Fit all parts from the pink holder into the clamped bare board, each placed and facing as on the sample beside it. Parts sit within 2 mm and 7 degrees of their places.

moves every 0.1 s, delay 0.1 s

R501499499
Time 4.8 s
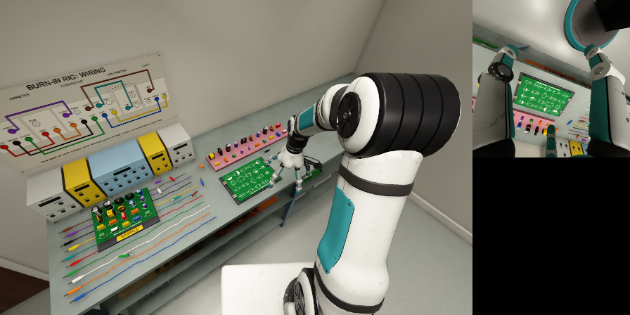C548 R553667380500600500400500496158t500410647i585472647m553573647r447573647l415472647e549537304

B501498502
B505492506
B510485512
B516477519
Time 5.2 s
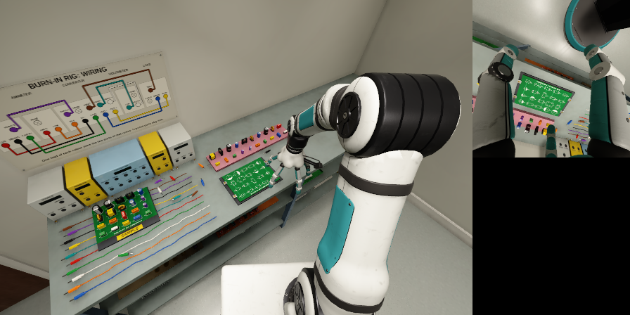C548 R554667380500600500400500496158t500410647i585472647m553573647r447573647l415472647e549536304

B521470525
B525464530
B529458534
B533454538
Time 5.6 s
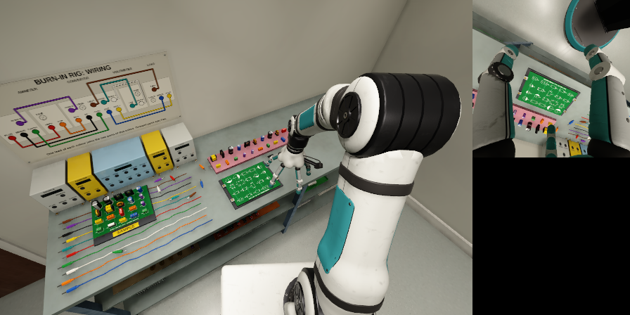C548 R554667380500600500400500496158t500410647i585472647m553573647r447573647l415472647e548537303

B536450541
B538447544
B539445546
B540444547
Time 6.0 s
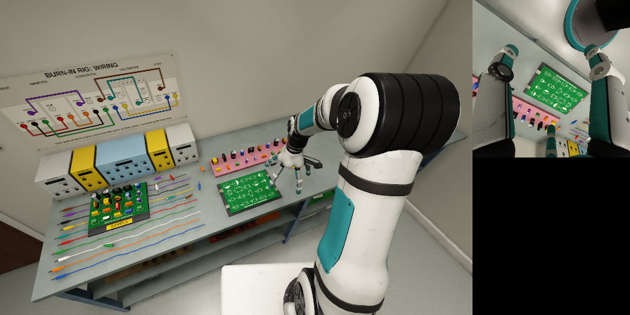C548 R553667380500600500400500496158t500410647i585472647m553573647r447573647l415472647e547537302

B540444547
B539445546
B538448545
B536450542
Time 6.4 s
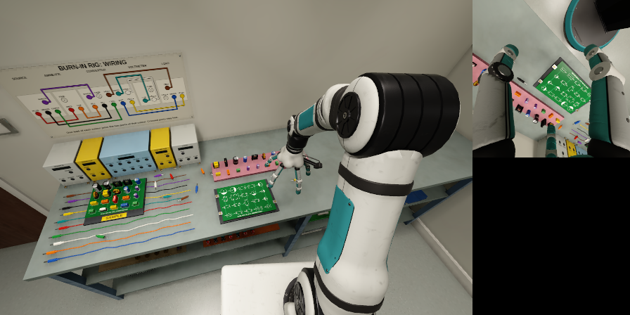C548 R553667380500600500400500496158t500410647i585472647m553573647r447573647l415472647e546537302

B533454539
B529458535
B525464530
R499499498 B520470525
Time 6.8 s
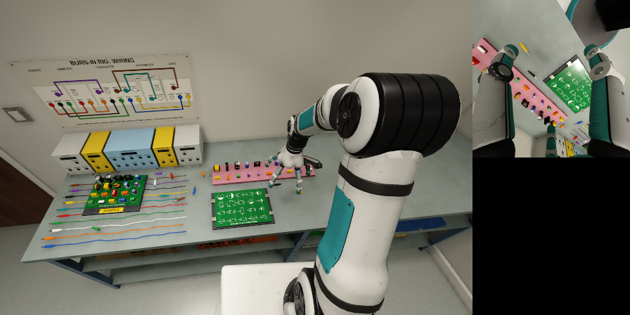C548 R553667380500600500400500496158t500410647i585472647m553573647r447573647l415472647e547537302

B516477519
B511484513
B506492507
hold
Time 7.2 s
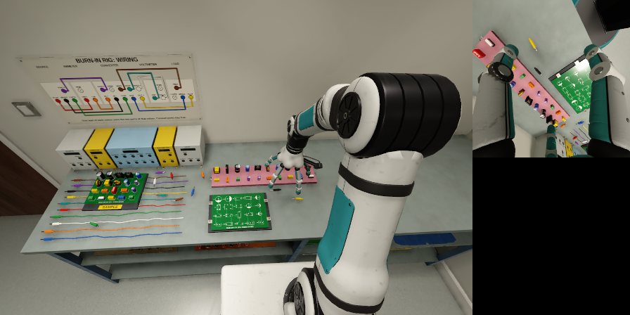C548 R553667379500600500400500496158t500410647i585472647m553573647r447573647l415472647e548537303

hold
hold
hold
hold
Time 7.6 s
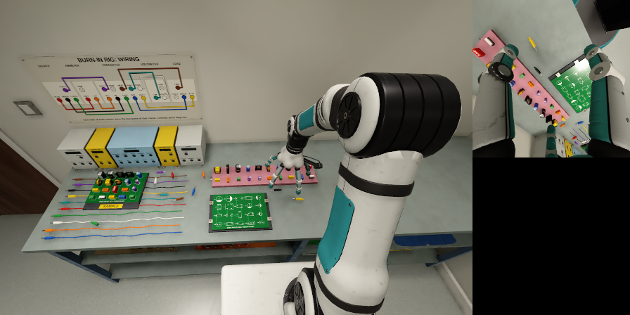C548 R553667380500600500400500496158t500410647i585472647m553573647r447573647l415472647e549536304

hold
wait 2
Ri502500499l498500499
Ri509497496l491497496
Ri513496493l487496493
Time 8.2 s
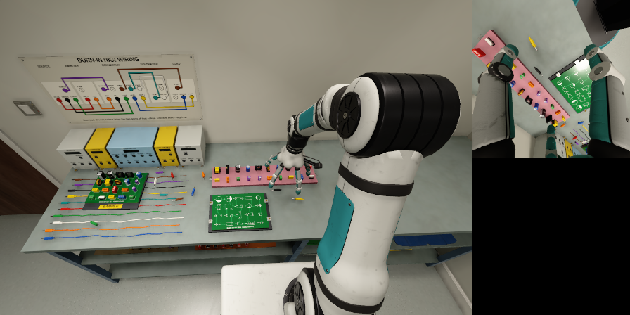C548 R553667380500600500400500496158t500410647i586472647m553573647r447573647l414472647e549537304

Ri517494490l483494490
Ri513496492l487496492
Ri512496491l488496491
Ri510497492l490497492
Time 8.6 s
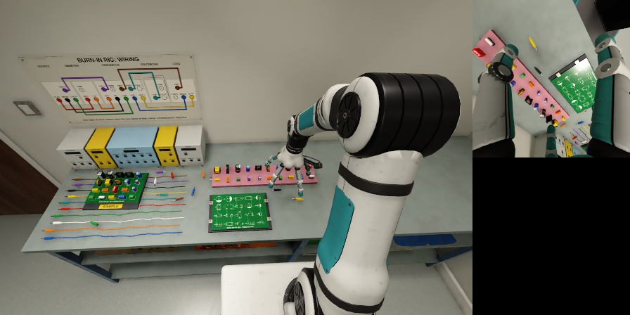C548 R553667380500600500400500496158t500410647i602467638m553573647r447573647l398467638e549537304

Ri508497493l492497493
hold
R502500500
R505502502500501500500
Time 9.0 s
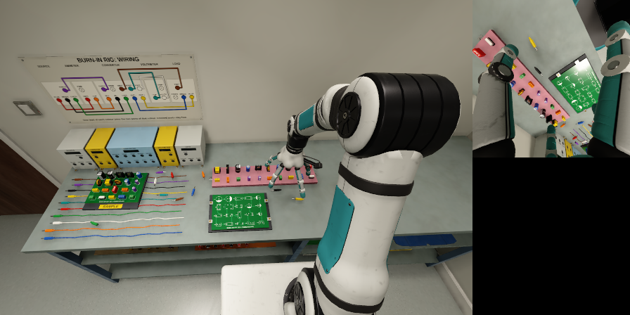C548 R553667380500600500400500496158t500410647i612464630m553573647r447573647l388464630e549537304

R513508509500502500500
R523516518500504500500
R532523525500506500500
R537527529501506500500
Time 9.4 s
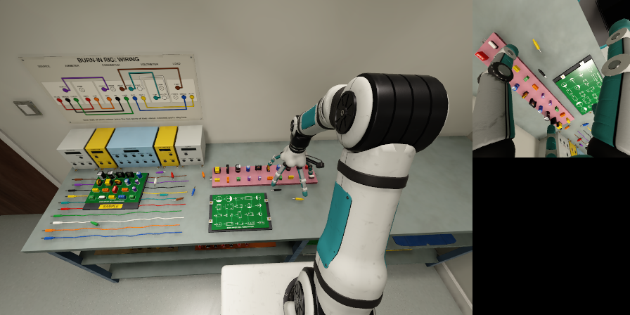C548 R559671385500600500400500499158t500410647i612463629m553573647r447573647l388463629e551540310

R540529531501506500500
R541529531501507500500
R540529531501507500500
R540529532501507500500
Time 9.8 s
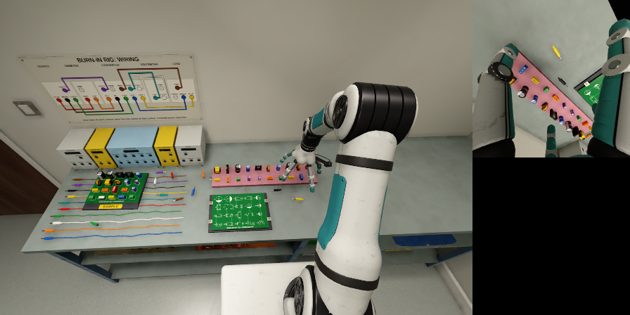C548 R575684398500600499400500509158t500410647i612463629m553573647r447573647l388463629e559552324

R538528530501507499500
R534525527501506499500
R526518520501504499500
R515510512501503500500
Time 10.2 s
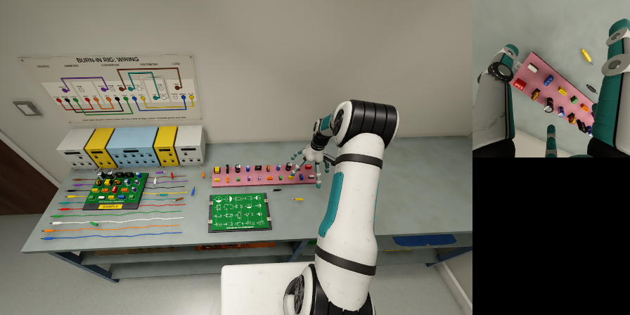C548 R591696411500600500402500519158t500410647i612463629m553573647r447573647l388463629e568569336

R506503505
hold
R500499499500500499500
hold
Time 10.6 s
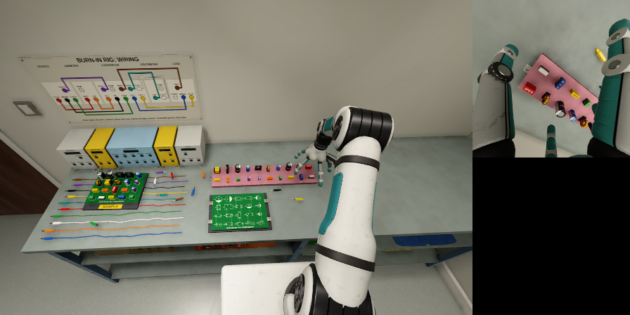C548 R595699415499600500402499522158t500410647i612463629m553573647r447573647l388463629e571574338

hold
R496499499
R488499499500501500500
R472498500500503500500
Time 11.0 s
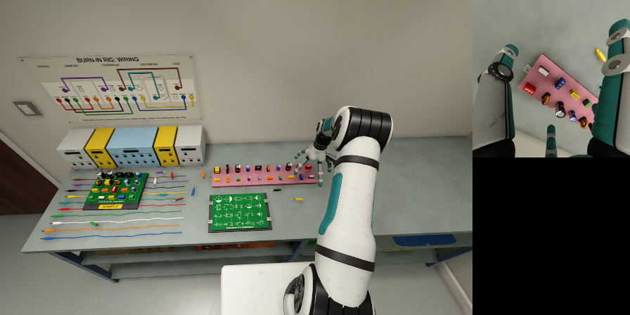C548 R595700415500600500402500522158t500410647i612463629m553573647r447573647l388463629e570574338

R457498501500504500500
R446498501500505500500
R440497501501505500500
R438497500500506500500
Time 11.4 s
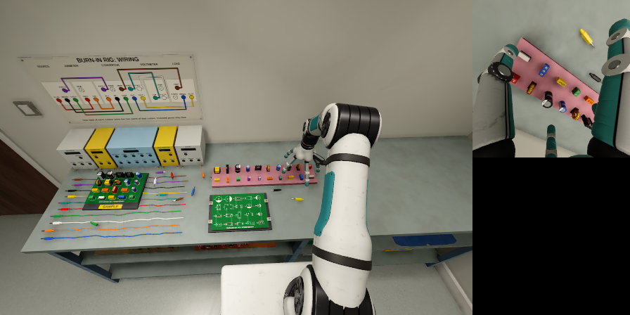C548 R578699415500600500404500528158t500410647i612463629m553573647r447573647l388463629e562571339

R439498500500506501500
R444498501500505501500
R452498500500504500500
R469498500500503500500
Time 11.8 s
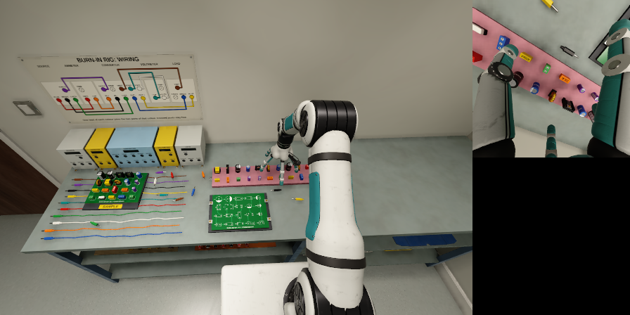C548 R552698416500600500407500536158t500410647i612463629m553573647r447573647l388463629e549569339

R485499500
R495499499
R500499499500500501500
R501499499
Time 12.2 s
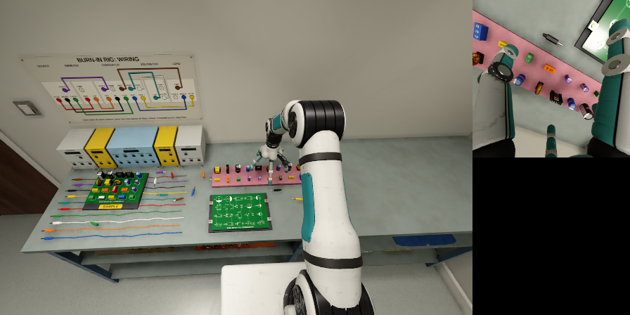C548 R542698416501600500408501538158t500410647i612463629m553573647r447573647l388463629e544569339

hold
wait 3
R502498498
hold
hold
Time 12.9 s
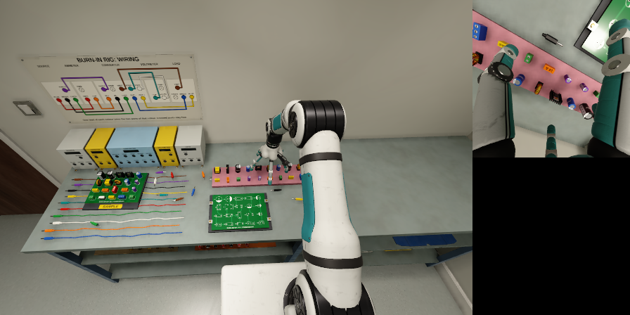C548 R542698416500600500408500538158t500410647i612463629m553573647r447573647l388463629e545569339

hold
R497499499
R491499497500501500500
R478498495500503500500
R465497493500504500500
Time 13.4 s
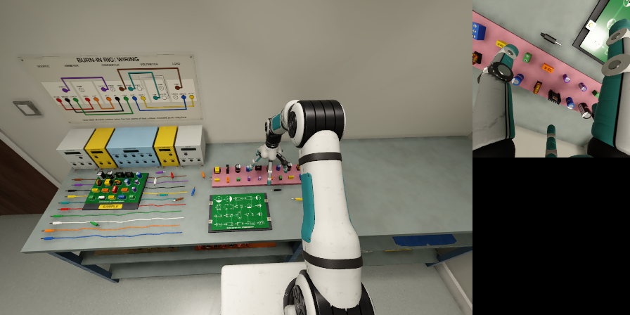C548 R541698416500600500408500539158t500410647i612463629m553573647r447573647l388463629e544568339

R455497492500505500500
R450497491500506500500
R448497491500506500500
R449497491500506501500
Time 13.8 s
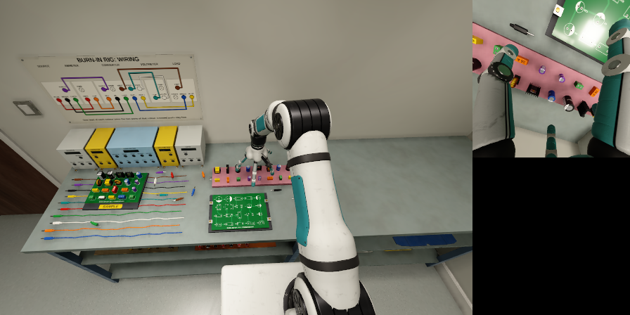C548 R522697413500600500411501546158t500410647i612463629m553573647r447573647l388463629e534567337

R453497491501505501500
R460497492501504501500
R474498495500503501500
R487499497
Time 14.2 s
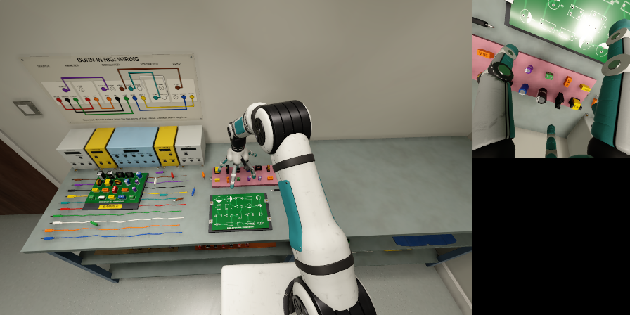C548 R501696409500600501415500553158t500410647i612463629m553573647r447573647l388463629e525567335

hold
R500499499500500500500
hold
hold
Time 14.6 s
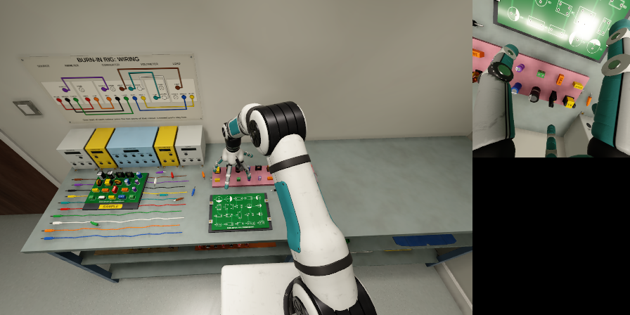C548 R498696409500600500416500554158t500410647i612463629m553573647r447573647l388463629e523568335

hold
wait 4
R497498497500501501500
R489498496501502501500
R473499492502504502500
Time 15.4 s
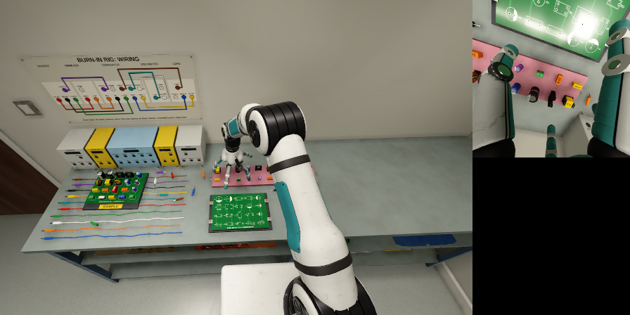C548 R496696409499600500416499555158t500410647i612463629m553573647r447573647l388463629e523568334

R458500488502506503500
R446499485503508505500
R440499484503510506500
R438499483503510506500
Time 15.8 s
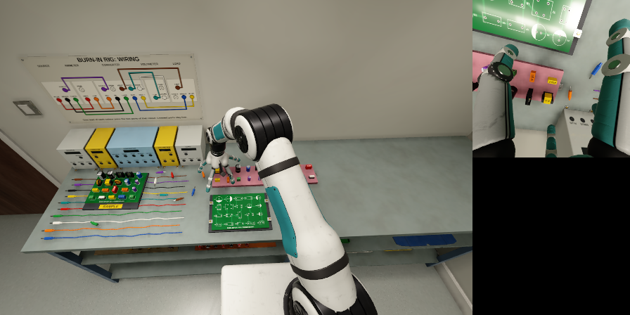C548 R476696404494600504423493563158t500410647i612463629m553573647r447573647l388463629e516568331

R438499483503509506500
R438499483502509506500
R438499483502510507500
R437499483502510507500
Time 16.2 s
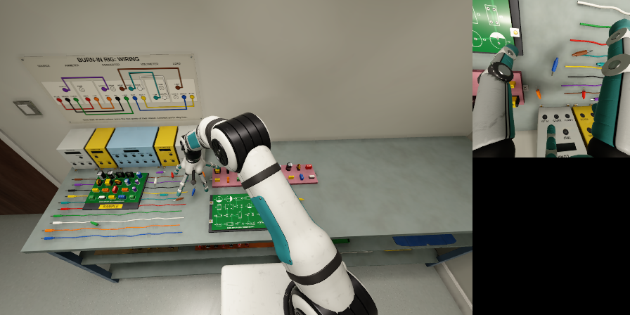C548 R448697397487599509434485573158t500410647i612463629m553573647r447573647l388463629e504570327

R437499483502509507500
R438499483502509507500
R439499483502509507500
R438499484502509507500
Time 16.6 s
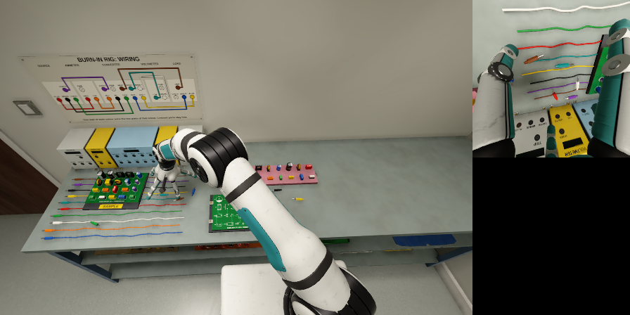C548 R420697390480597515447477582158t500410647i612463629m553573647r447573647l388463629e493576322

R437499484502509508500
R438499483501509508500
R439499483501509508500
R444500484501508507500
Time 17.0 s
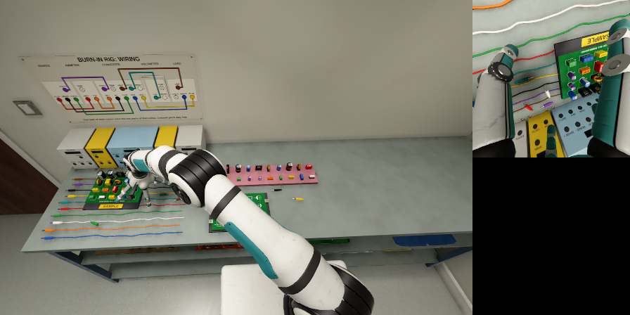C548 R392697384472594520462470588158t500410647i612463629m553573647r447573647l388463629e482587317

R452499487501506506500
R469499491501504505500
R485498495501502503500
R495498498
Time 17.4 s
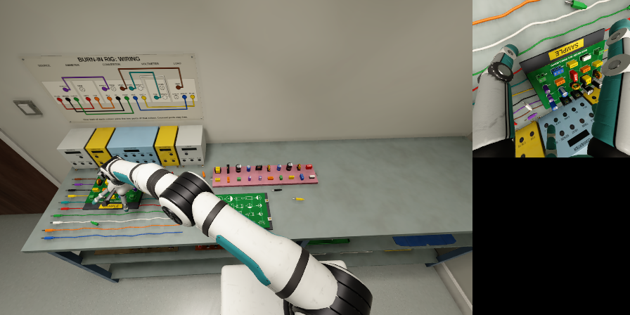C548 R374697379467592523472467590158t500410647i612463629m553573647r447573647l388463629e475601313

R500498499500500501500
R502499499
hold
hold
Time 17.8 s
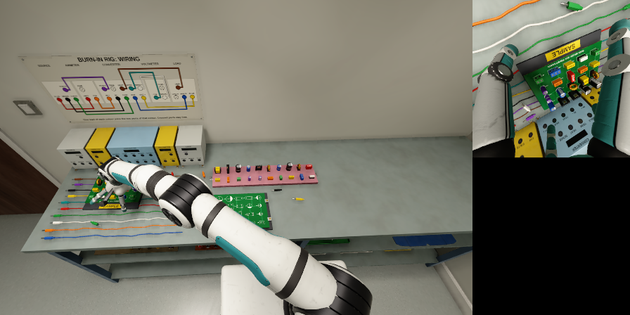C548 R373697379467591523473467590158t500410647i612463629m553573647r447573647l388463629e474602312

hold
R502498499
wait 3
R506498498499501500500t500504500m498497500r502497500
R513498498499503500500t500507500m496494500r504494500
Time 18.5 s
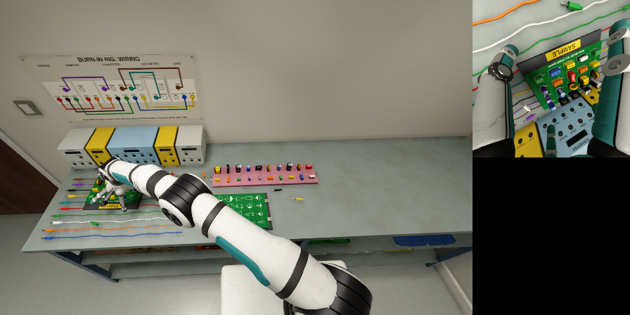C548 R373697379467591523473467590158t500410647i612463629m553573647r447573647l388463629e474602312

R528497496497506500500t500510500m494492500r506492500
R541497494495510499500t500510500m494492500r506492500
R553496492493513499500t500509500m494492500r506492500
R561496491492514499500t500507500m494491500r506491500
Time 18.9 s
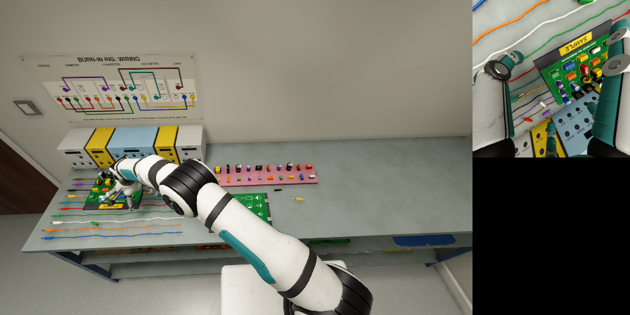C548 R387697377470593522483472595140t500422647i612463629m546563647r454563647l388463629e478590313

R565496491492515499500t500505500m494491500r506491500
R566497491492516498500t500505500m494491500r506491500
R566497491492516497500t500506500m493491500r507491500
R565497491492516497500t500507500m493491500r507491500
